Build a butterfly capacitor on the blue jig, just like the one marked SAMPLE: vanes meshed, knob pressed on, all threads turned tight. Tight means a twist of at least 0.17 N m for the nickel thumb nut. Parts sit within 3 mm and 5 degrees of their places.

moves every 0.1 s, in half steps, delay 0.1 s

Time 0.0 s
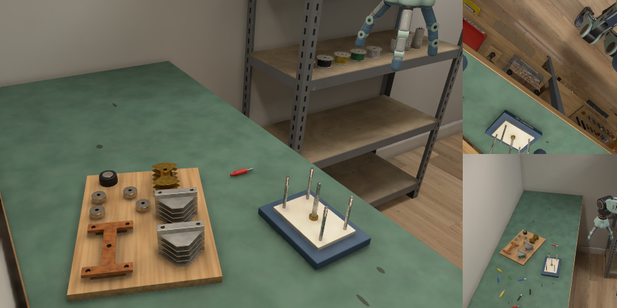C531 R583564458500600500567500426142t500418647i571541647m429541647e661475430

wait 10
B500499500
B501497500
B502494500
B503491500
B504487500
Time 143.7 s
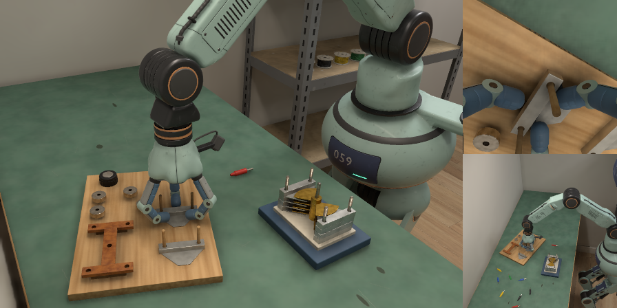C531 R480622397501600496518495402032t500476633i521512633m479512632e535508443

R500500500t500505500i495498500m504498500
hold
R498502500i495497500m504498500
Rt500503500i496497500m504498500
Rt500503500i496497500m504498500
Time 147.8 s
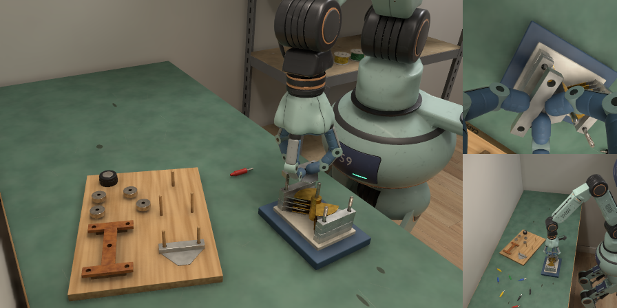C531 R533603402508600496552493415014t500481633i511507632m490507631e565481457

R500510500
R500510500
R500512500
R500512500
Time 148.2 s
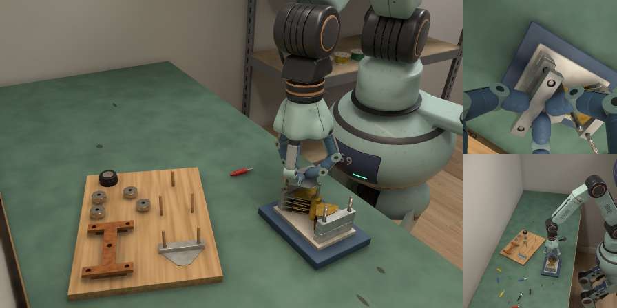C531 R533605402508600496552493415014t500481633i511507632m490507631e564482456

R500512500
R500510500
R500510500
R500510500
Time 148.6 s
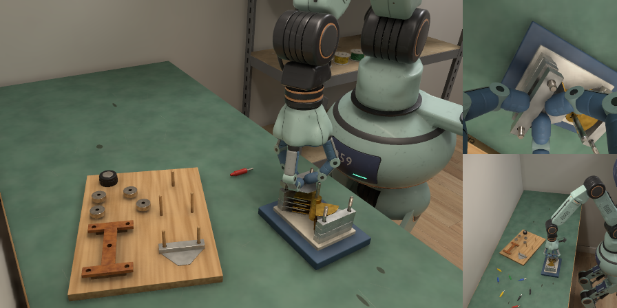C531 R533608402508600496552493415014t500481633i511507632m490507631e563482455

R500510500
R500510500
hold
hold
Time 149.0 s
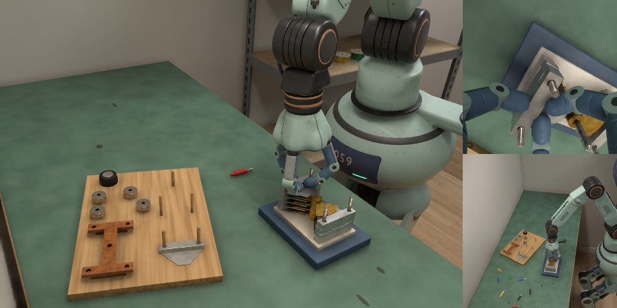C531 R533609402508600496552493415014t500481632i511507632m490507631e563483453

Rt500504497i501497499m500497499
R500500500t500502499i500499500m500499500
R500498500t500499500i501500500m499500500
R500494500t500497500i503502500m497502500
R500480500t500495500i505503500m495502500
R500462498t500492501i510505501m489505501
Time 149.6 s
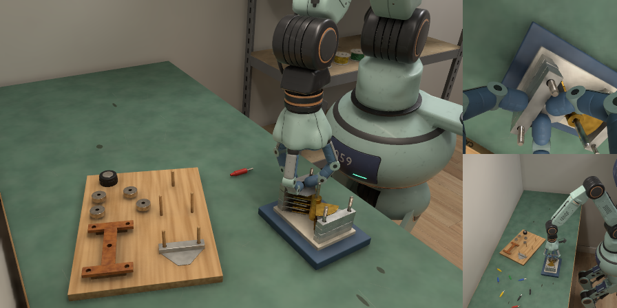C531 R533608403508600496552493415017t500479633i512508632m489508631e563483454

R497446496t500497500i508504501m491504501
R491442494i505502501
R466460482500506500500m498501500
R440486464500512502500t500501500
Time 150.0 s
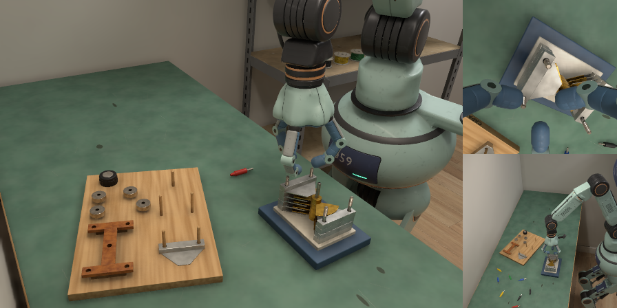C531 R531597401508600496551493414033t500475633i520512633m479513632e566480458

R413498447500516502500
R392502437501522504500
R386516434501526506500
R384530432501528506500
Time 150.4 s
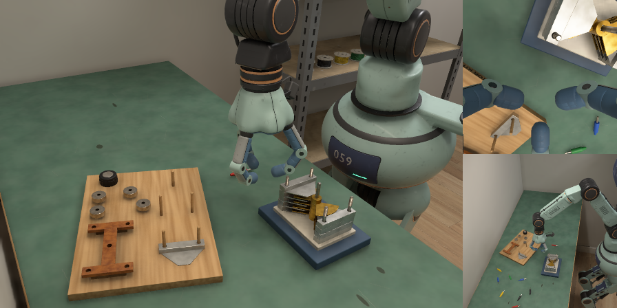C531 R511597390505600496539494408033t500475633i521512633m479513632e558487451

R390548435499526504500
R401560441499520504500
R427552457499514504500
R454536474499510504500
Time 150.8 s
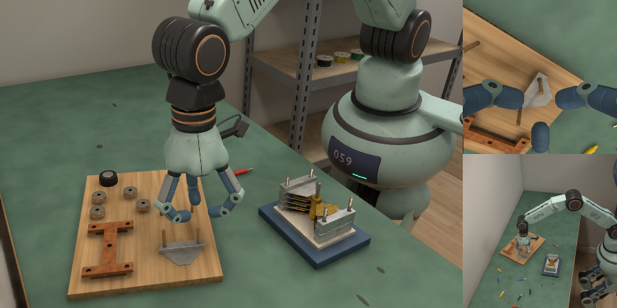C531 R488607377503600497523496403032t500475633i521512633m479513632e542505438

R479518488
hold
R500500498
hold
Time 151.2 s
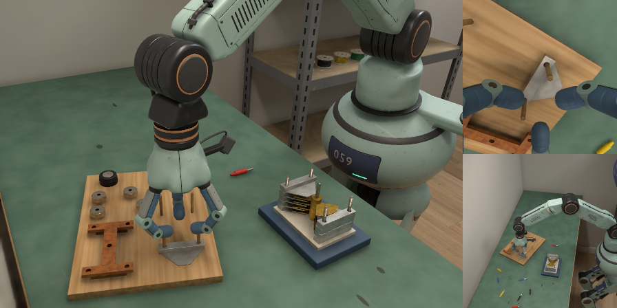C531 R484611375501600496519496402032t500475633i521512633m479513632e538512434

R500502500
R500510500
R500522500
R500538498
R500548498
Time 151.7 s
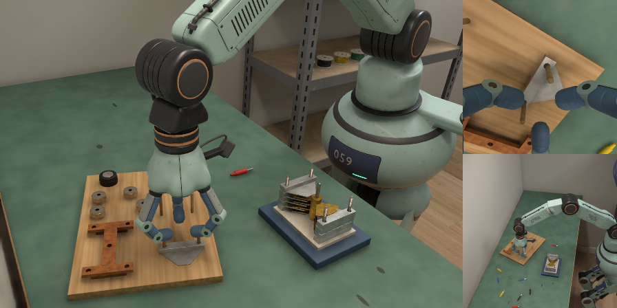C531 R484613375501600496520496402032t500475633i521512633m479513632e538513434

R500544500
R500528502498502502500
R502514502
R502504500500500500500
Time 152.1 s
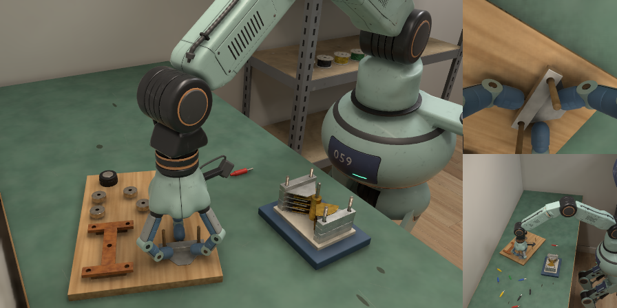C531 R484622375501600495519495402032t500475633i521512633m479513632e537517432

hold
hold
Rt500505500i496497500m504497500
hold
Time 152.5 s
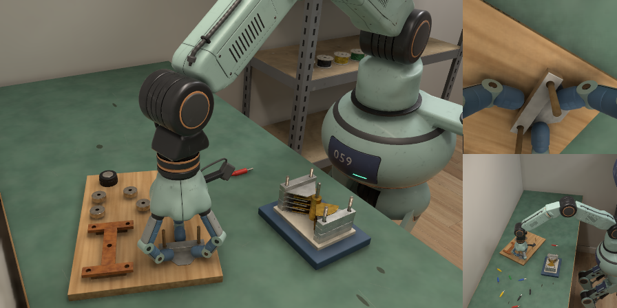C531 R484622375501600496519495402032t500475633i521512633m479513632e537517432

Rt500505500i496497500
Rt500504500i495497500m504498500
Rt500503500i495498500m504498500
Rt500498500i498499500
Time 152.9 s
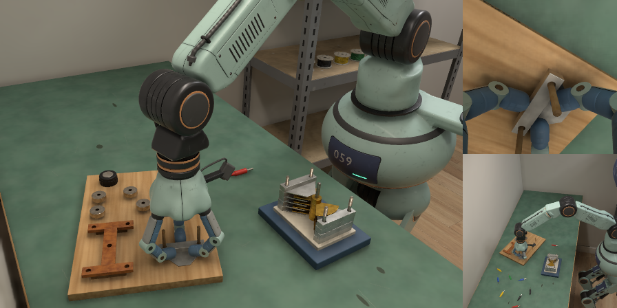C531 R484622375501600495519495402022t500481633i516509633m483510632e537517432

Ri501500499m504497500
R500502500m504497500
Rm504497500
Rt500502499i498499499m501499499
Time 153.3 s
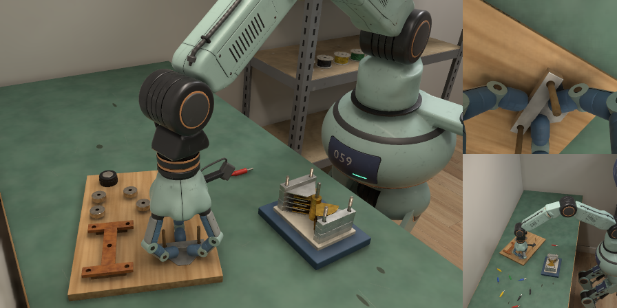C531 R484622375501600495519495402019t500479633i515509632m487508633e537517432

Rt500505498i494497498m503498497
Rt500506497i493496497m504497496
R500496500
R500482500t500505498
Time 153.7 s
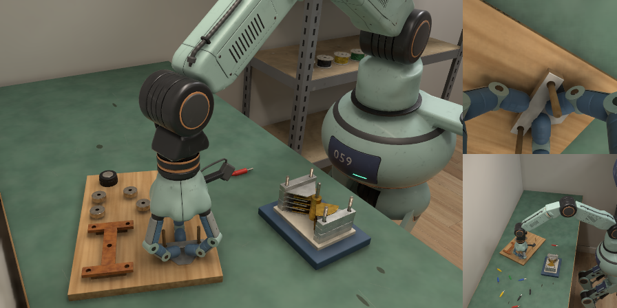C531 R484623375501600496519495402014t500481632i511507631m490507631e536517432

R500464500
R500440502i499497499m502496498
R502422502500504500500
R511414502500522500500
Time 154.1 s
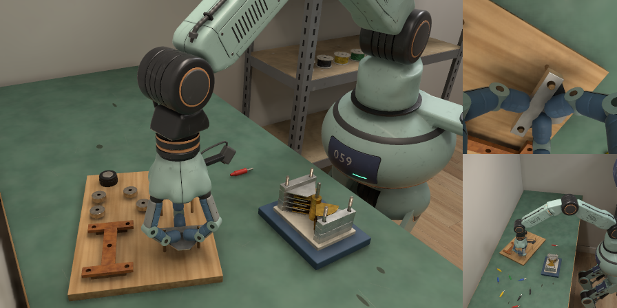C531 R484613375500600495519495402013t500481633i510508631m491508631e538513434

R523420506500544500500i498497498
R542444508502570498500
R559466511502592498500
R574484513500600500500
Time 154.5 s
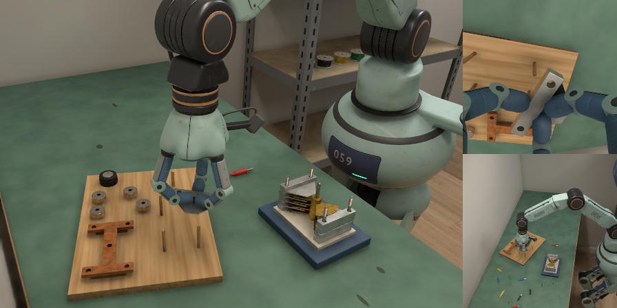C531 R491598376499600496478495403013t500481633i510508631m491507631e544503438

R586494516500606500500
R591500518500606498500
R593500517500608498500
R590500516502604498500
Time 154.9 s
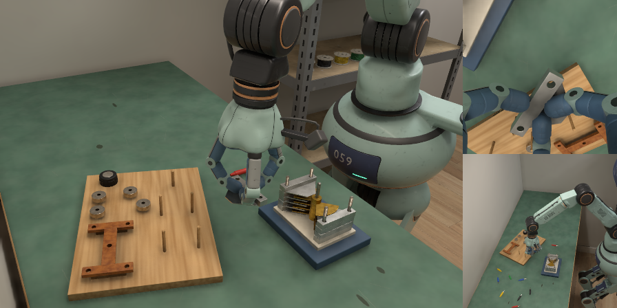C531 R510597379495600497415495448013t500481633i510508631m491507631e555493443

R591500518502606498500
R588500516500606498500
R588500516500606498500
R578500516500604498500
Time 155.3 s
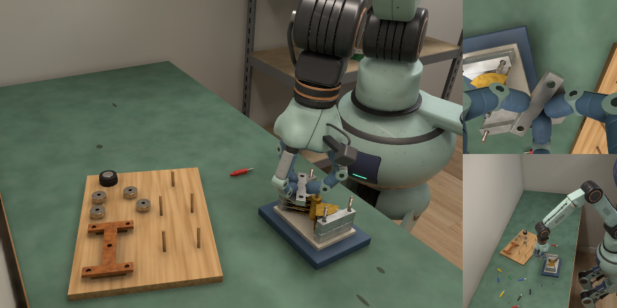C531 R530597382495600501403495525013t500481633i510508631m491507631e564486447

R565500512502602498500
R546508508502582498500
R532516506500560500500
R515520503500530500500
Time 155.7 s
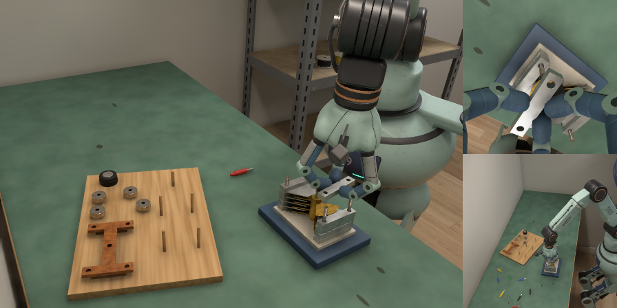C531 R543598385497600504440495580013t500481633i510508631m491507631e569484448

R506522501500512498500
hold
R500504500
hold
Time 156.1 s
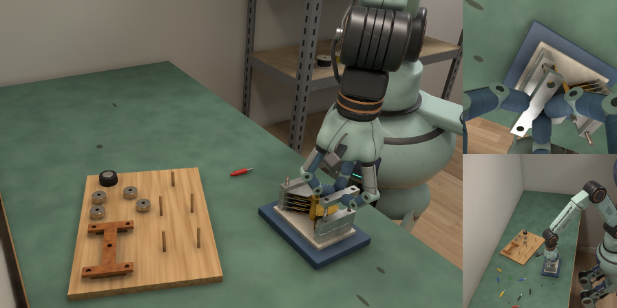C531 R544601385498600504448496586013t500481633i510508631m491507631e569484447

hold
R500500500498498502500
R502502500497496507500
R502502500497496507500
R502502500
